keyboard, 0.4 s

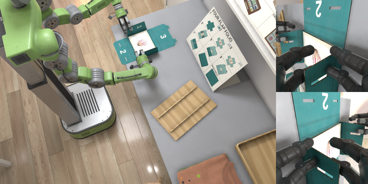R -92 1478 907, -27 55 79, -18 -83 52, 23, tips 18 -20 147, 18 20 146, -18 17 146, -18 -16 146. L -171 1478 1111, 33 56 -76, -22 83 51, 23, tips 18 19 147, 18 -19 146, -18 -17 145, -18 16 146. Base. Camera 1538, -6 91 40, 100 7 0

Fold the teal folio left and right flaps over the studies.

R> d8 f6 s22 k11 l4 x1 middle 0 3 1 ring 0 -3 1 L> a9 f6 w22 i10 j4 x1 middle 0 -2 1 ring 0 4 1
